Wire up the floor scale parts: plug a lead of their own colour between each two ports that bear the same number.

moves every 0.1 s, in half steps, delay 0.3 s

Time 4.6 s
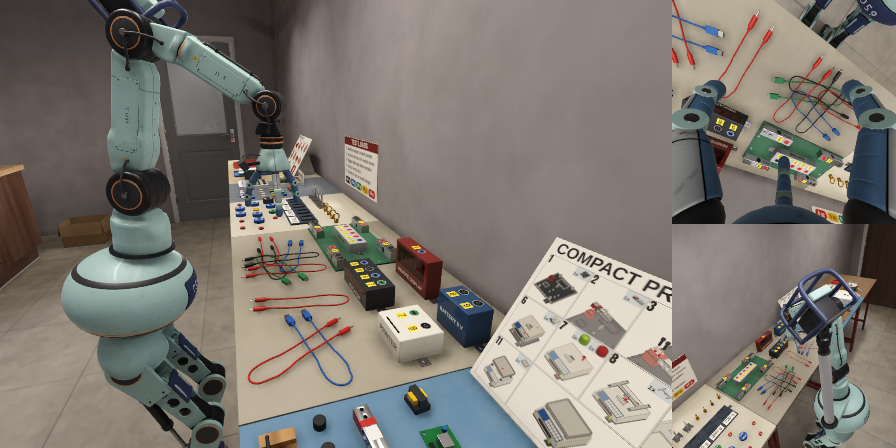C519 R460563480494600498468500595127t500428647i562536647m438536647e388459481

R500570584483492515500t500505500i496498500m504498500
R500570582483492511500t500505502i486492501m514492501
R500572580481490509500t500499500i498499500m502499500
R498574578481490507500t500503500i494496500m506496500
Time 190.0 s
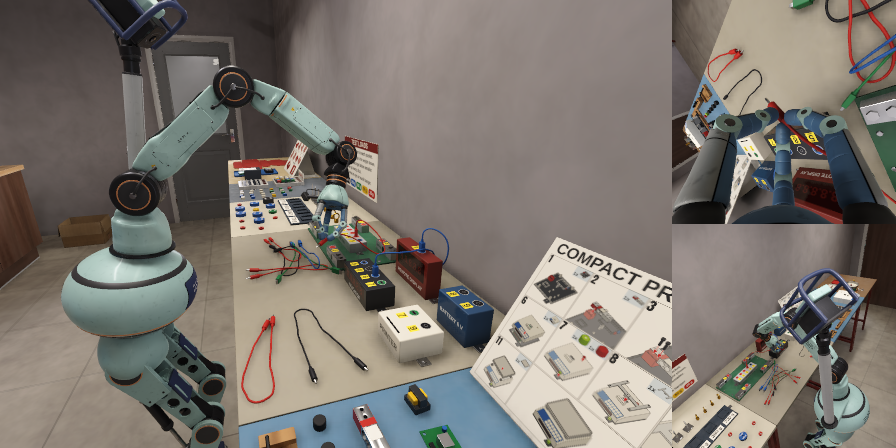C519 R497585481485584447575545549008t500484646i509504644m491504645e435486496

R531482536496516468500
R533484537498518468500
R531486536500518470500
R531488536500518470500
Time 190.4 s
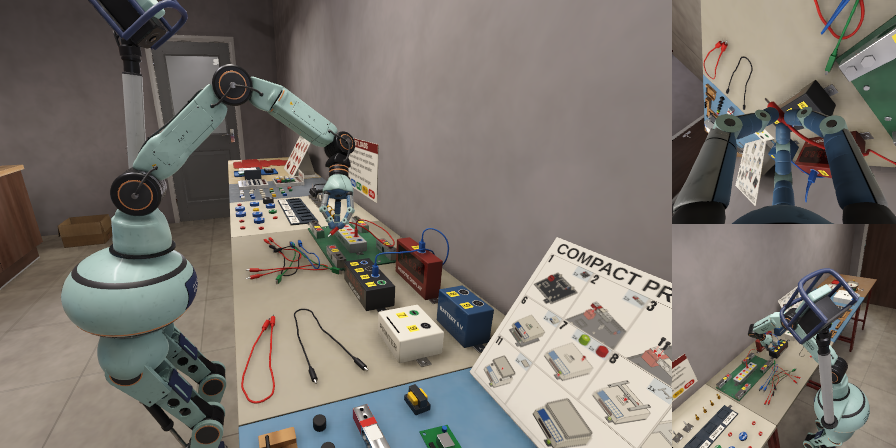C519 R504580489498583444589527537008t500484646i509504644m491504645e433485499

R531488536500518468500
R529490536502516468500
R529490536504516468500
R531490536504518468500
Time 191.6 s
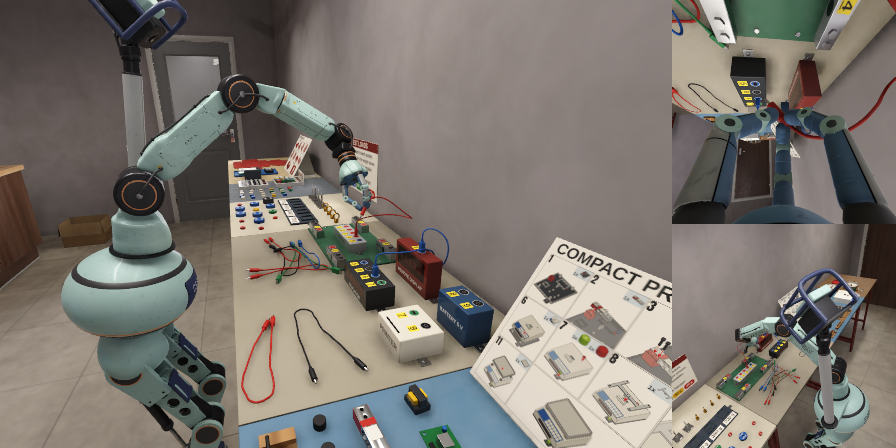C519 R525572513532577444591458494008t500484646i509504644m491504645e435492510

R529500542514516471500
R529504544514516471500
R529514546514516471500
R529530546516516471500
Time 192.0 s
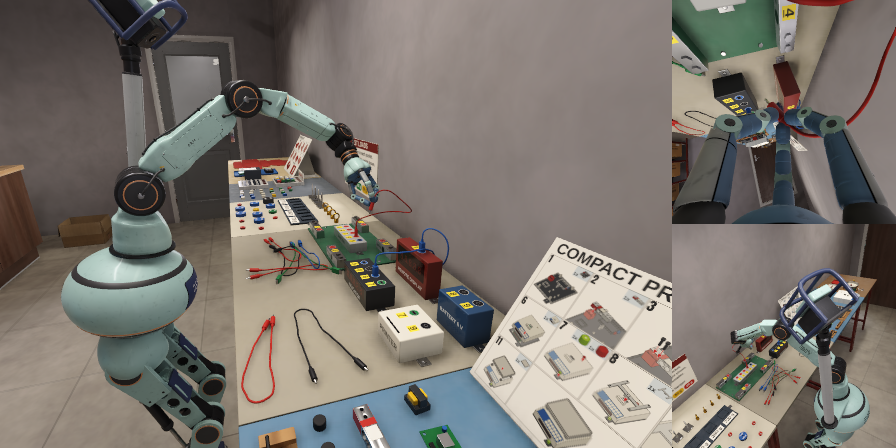C519 R532571522543573447577440479008t500484646i509504644m491504645e436495514

R527550544516516473500
R519574536514516479500
R514592525509514485500
R507578513505508492500
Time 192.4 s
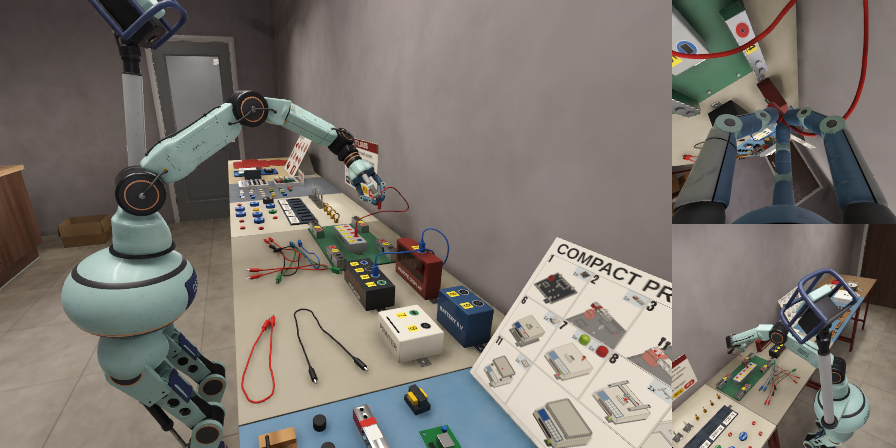C519 R539576532551569449559429463008t500484646i509504644m491504645e439504520

R502552504500502498500
R500524500
hold
hold
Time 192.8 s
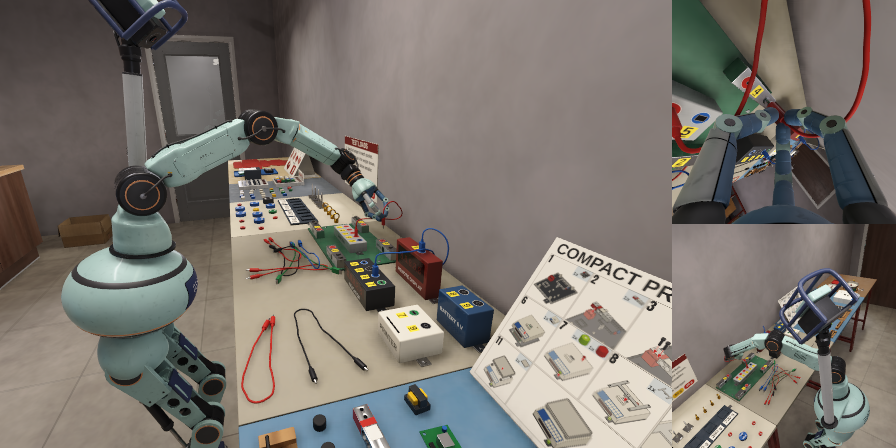C519 R542593537553567447548426454008t500484646i509504644m491504645e443516525

hold
hold
hold
hold
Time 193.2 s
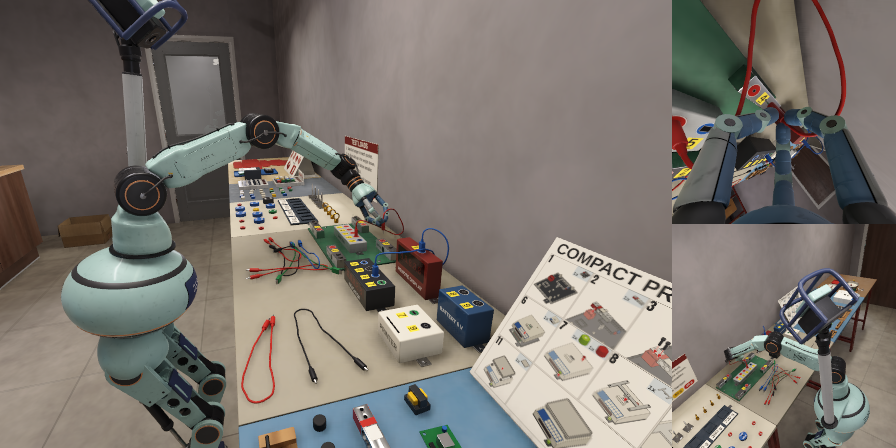C519 R541594537553567448549426454008t500484646i509504644m491504645e443516525

hold
hold
hold
hold
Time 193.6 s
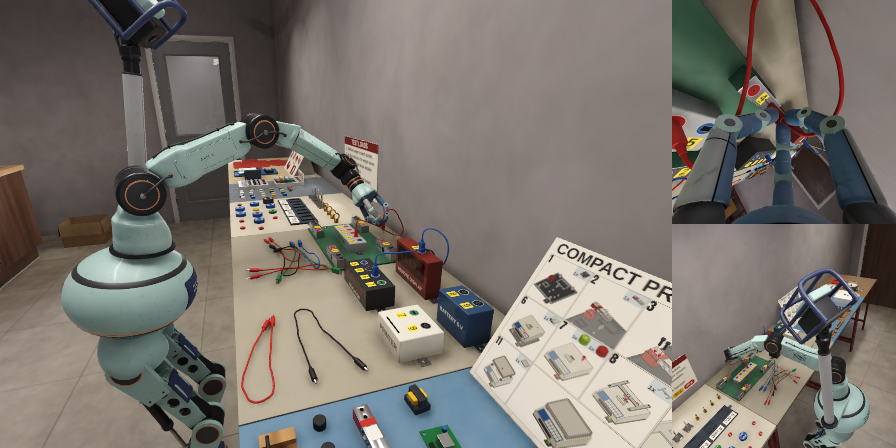C519 R541594537553567448549426454008t500484646i509504644m491504645e443516525

R498508502502500500500
R494516502504500498500
R494518502506500498500
R494516500506500498500
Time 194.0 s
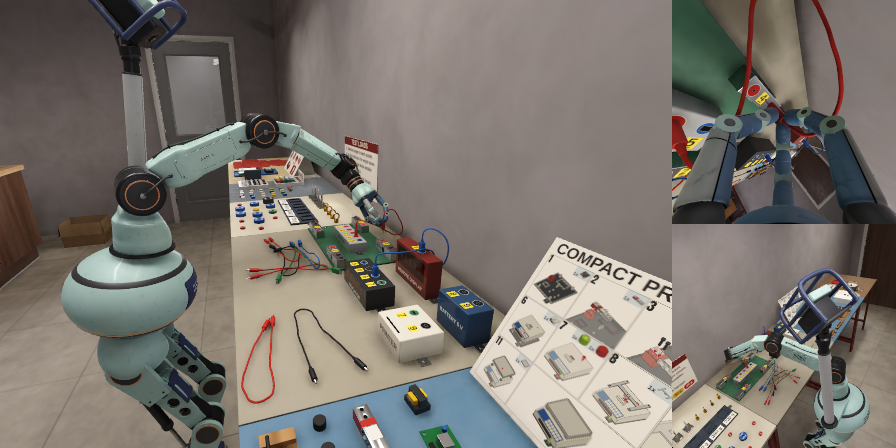C519 R541594537553567448549426454008t500484646i509504644m491504645e443516525

R498514498
R500510496
R500508494
R500508494
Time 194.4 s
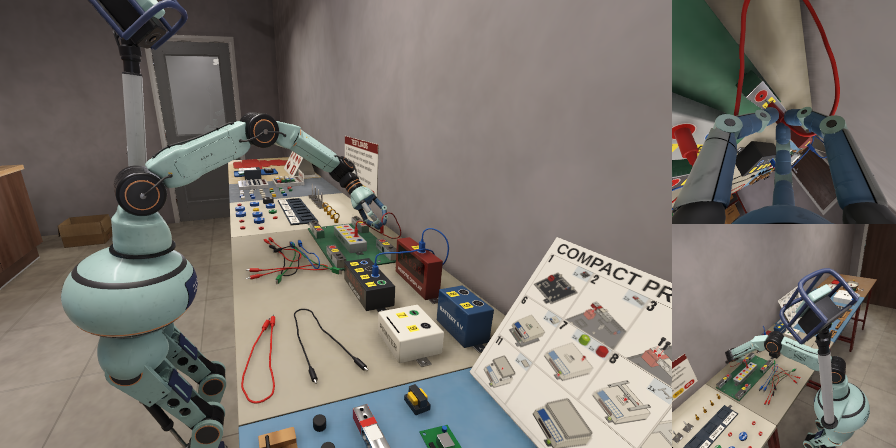C519 R540598537554568450548427451008t500484646i509504644m491504645e443516524

R502508496
R502508496
R500506498
R500504500
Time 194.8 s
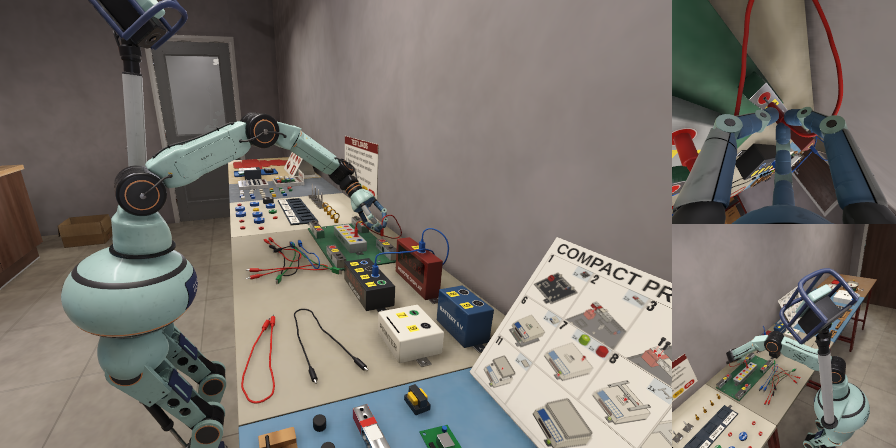C519 R540600536554568450548427451008t500484646i509504644m491504645e444516524

R500504500
R500504500
hold
hold
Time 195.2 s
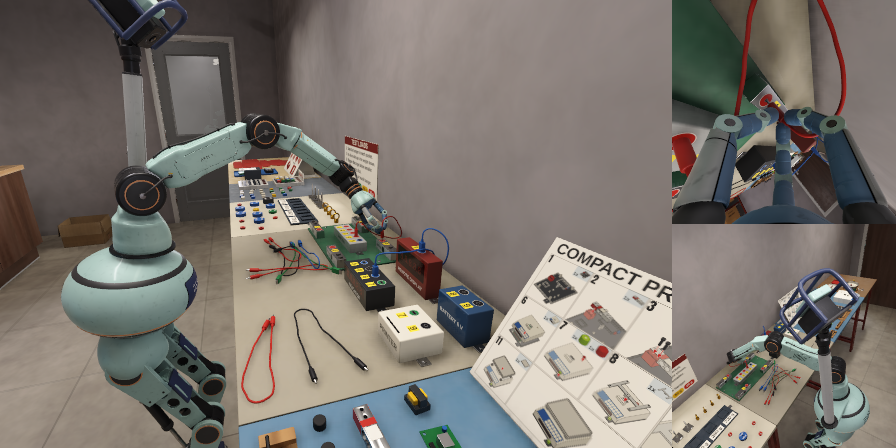C519 R541601536554568450548427451008t500484646i509504644m491504645e444517524

R502506500506500506500
R502510500511498511500
R502512500513498513500
R502516500513500515500
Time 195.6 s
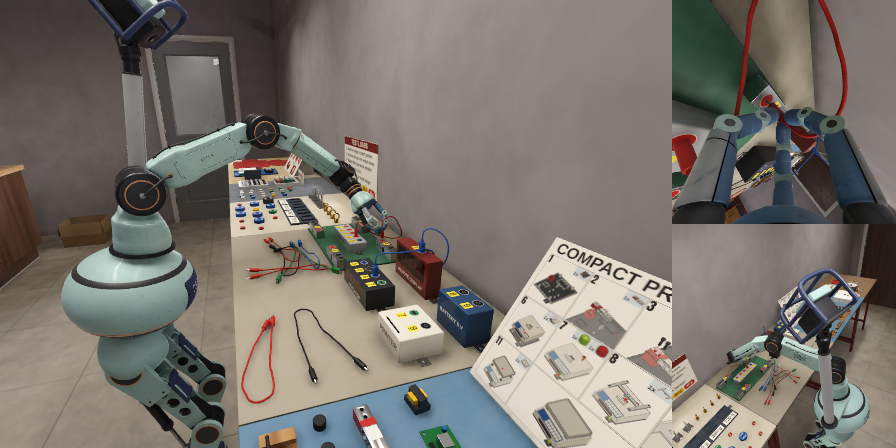C519 R541602536552570451549429450008t500484646i509504644m491504644e444517524

R500518500509500511500m505496497
R500518500
R500524500
R500528500
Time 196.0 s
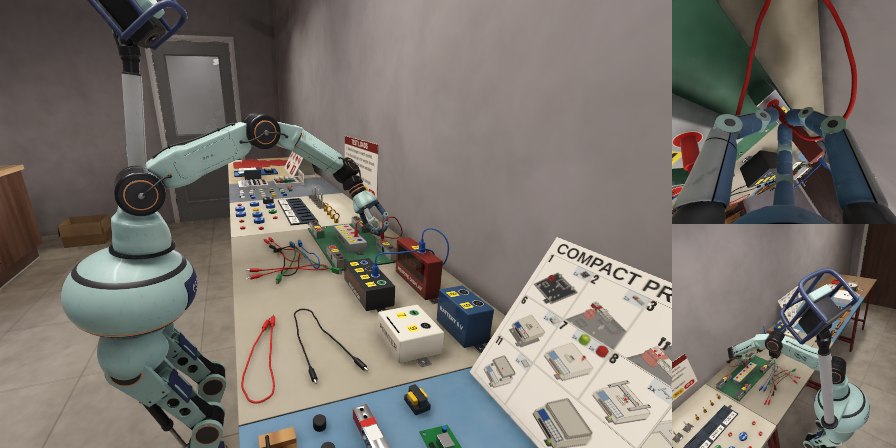C519 R541603536547578458555437445009t500484646i510506645m491507644e445516521

R500530498
R500532498
hold
hold
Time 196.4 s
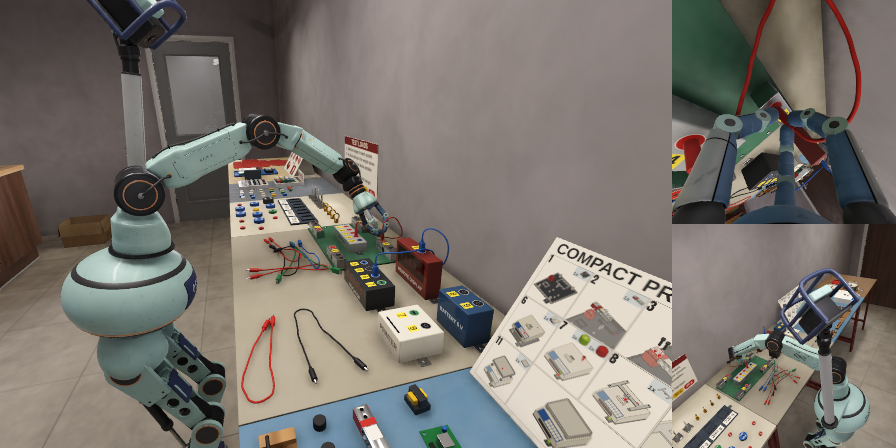C519 R540605536547578458555437445011t500484646i509509645m491510644e446517522

R502522500
hold
R502520500
R502514498
R502506498
R504500498
R504494498
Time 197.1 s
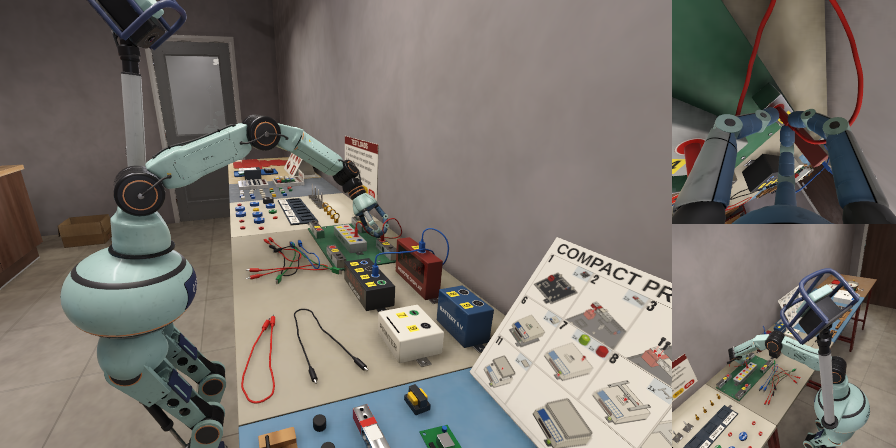C519 R540606536547578458555437445012t500484646i509509645m490510645e446517522

R502492500m506495497
R500492500i495499498
Rm507499497
Ri495500498
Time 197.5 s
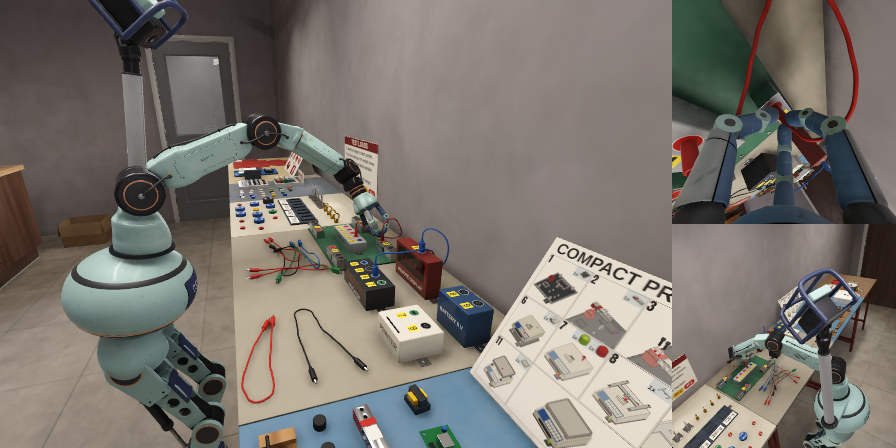C519 R541604536546578458556438445008t500484646i509504644m490505645e446517521

Ri494499498m505501498
hold
Rt500494500i511508503m490507502
Rt500492500i517511503m486510502
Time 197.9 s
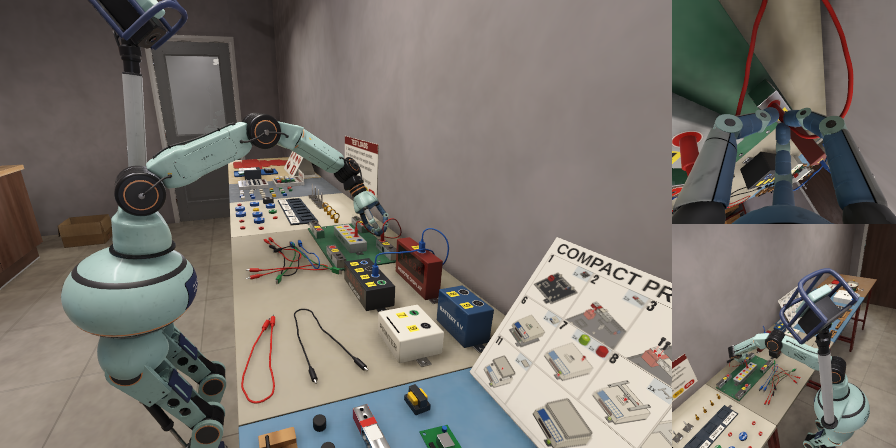C519 R541604536546579459556438445007t500484646i508504644m491504644e445516521

R500498500t500493500i517511502m485510502
R500500500t500495500i507504501m494504501
Ri501500500m500500501
R498500502i498498500m502498500
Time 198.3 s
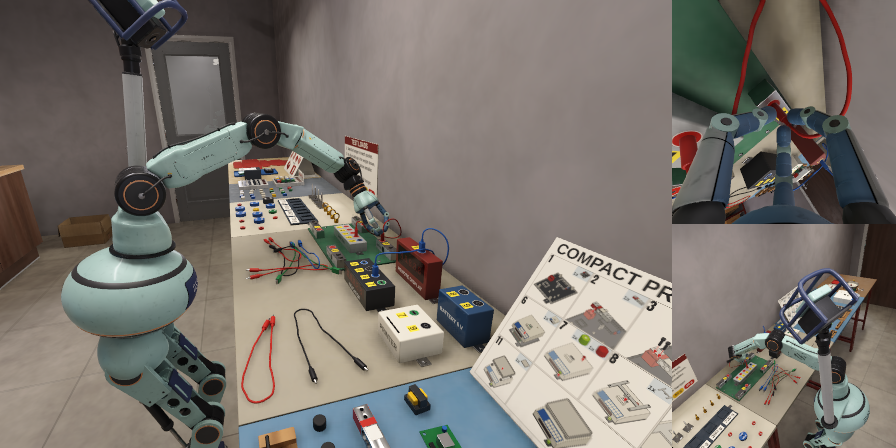C519 R541603536546578459556438445027t500478646i518511646m481511646e445516521

R498496502
R496490504
R494482504i499500500m501500500
R491458507t500501500
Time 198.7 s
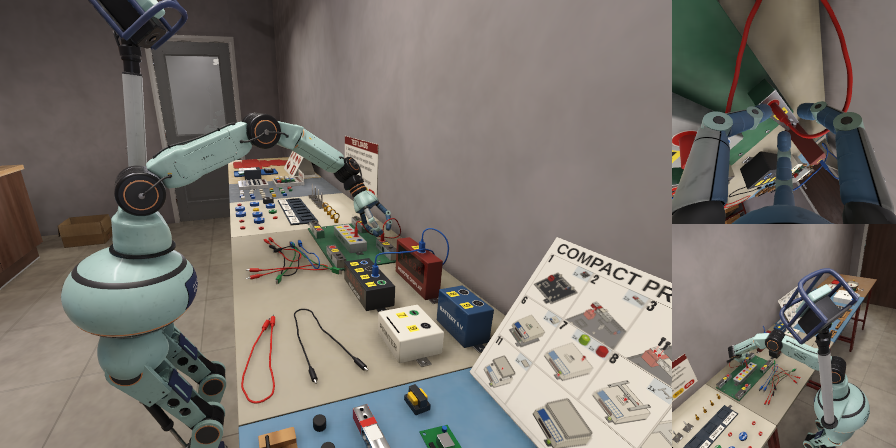C519 R541603536546578459556438445034t500475646i522512647m478512647e445516521

R487436511
R485424513
R485424513
R487424513
